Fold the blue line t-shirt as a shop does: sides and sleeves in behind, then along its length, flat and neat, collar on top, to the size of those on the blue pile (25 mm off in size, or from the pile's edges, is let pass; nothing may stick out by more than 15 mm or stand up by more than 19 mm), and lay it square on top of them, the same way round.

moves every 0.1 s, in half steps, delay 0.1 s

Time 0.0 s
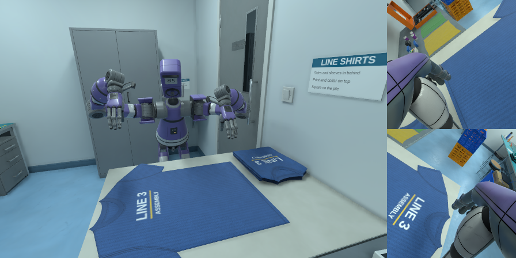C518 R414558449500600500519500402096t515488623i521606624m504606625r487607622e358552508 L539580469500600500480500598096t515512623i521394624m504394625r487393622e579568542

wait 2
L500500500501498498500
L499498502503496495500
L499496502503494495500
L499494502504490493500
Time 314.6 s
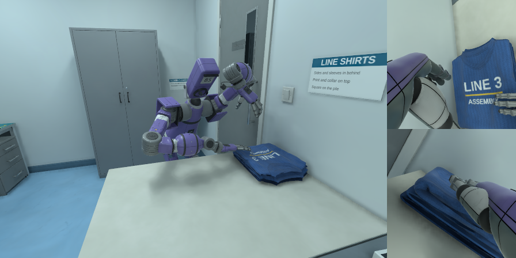C518 R556629490541591512587458526030t555604574i527644597m504653602r482645598e446587455 L568556483512586549424476561096t515512623i521394624m504394626r488393621e581519539

R502530501
R502528500
R500528500
R500528500
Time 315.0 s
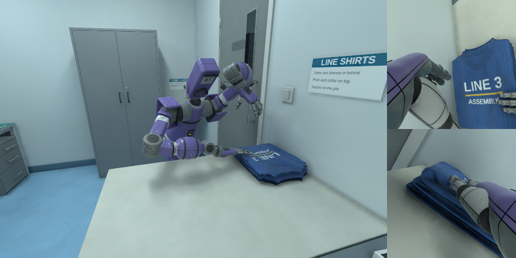C518 R557636490540591512587458526030t555604574i527644597m504653601r482645598e446591456 L568556483512586549425476561096t515512623i521394624m504394626r488393621e581519539

R498524499499498502500
R493520498498498507500m500500501
R489520497498500509500m500498503
R489522497497502511500i500497503r500497503
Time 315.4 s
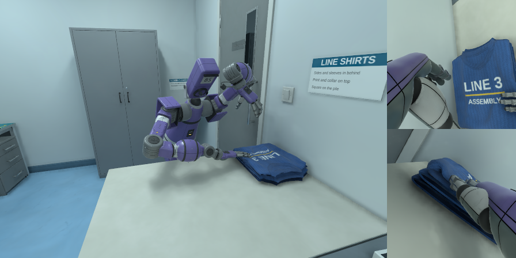C518 R556640490540591512587458527032t555604574i527645594m504656598r482647595e447591456 L568556483512586549424476561096t515512623i521394624m504394626r488393621e581519539

R487524497497500515500m500495506r500496505e507490496
R487526497498500517500i500494507m500493508r500494507e507486494
R486528495497500515500i500493509m501491511r500492509
Ri500491511m501489513r500491511
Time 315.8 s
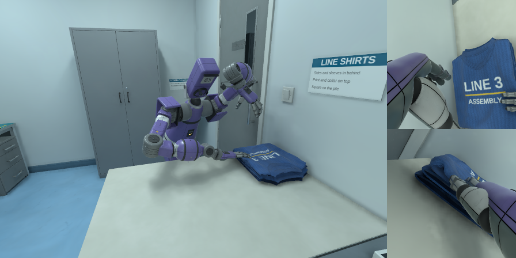C518 R555641490537592511588462528035t555604574i527649590m504659594r482650590e447590456 L568556483512586549424476561096t515512623i521394624m504394626r488393621e581518539

Ri500489513m501488515r500489513
R491526498i500488514m501486516r500488514
Ri500487515m501485517r500487514
Ri500486515m501484517r500486515
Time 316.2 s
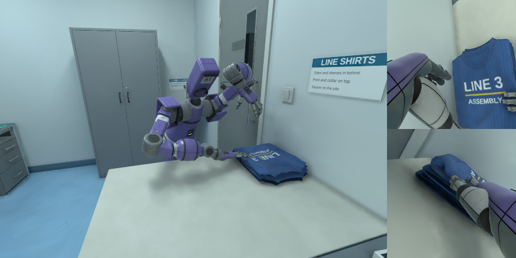C518 R555641489537592510588461528034t555604574i526648591m504658596r482649592e446590456 L568556483512586549424476561096t515512623i521394624m504394626r488393621e581519539

Ri501486515m501484517
Ri501486515m502483517r500486514
R489532497498502517500i501486515r500486514
Ri501485515m501483517r500486514
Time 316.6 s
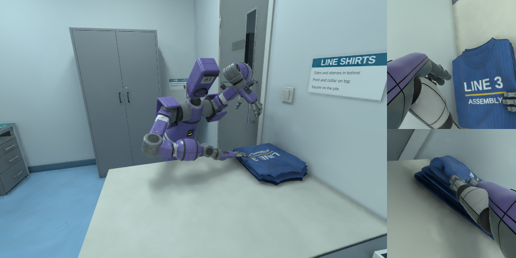C518 R555640490538592511587460528032t555604574i526646594m504656599r482647595e446590456 L568556483512586549424476561096t515512623i521394624m504394626r488393621e581519539

Rm501483517r500486514
R489534497i501485515m501483517r500486514
Ri501485514m501482516
Ri501485514m501482516
Ri501485514
Ri501485513
